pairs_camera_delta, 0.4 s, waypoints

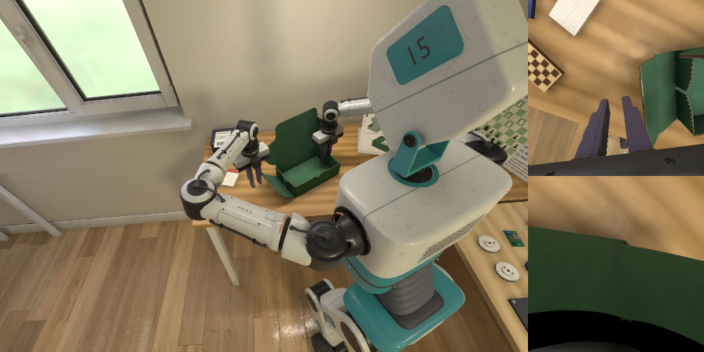R 278 -77 1203, 9 66 74, 85 -43 29, 9. L -32 25 1042, 10 67 74, 85 -44 29, 20. Base. Camera 1648, -9 -67 -74

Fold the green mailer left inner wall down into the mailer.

R: position x=+1 y=+3 z=+3 rotation rx=-0.6 ry=+0.1 rz=-0.2 grip=-9 | L: position x=+3 y=+21 z=+25 rotation rx=-0.1 ry=-0.1 rz=+0.1 | base forward=+0 left=+0 turn_left=+0.0
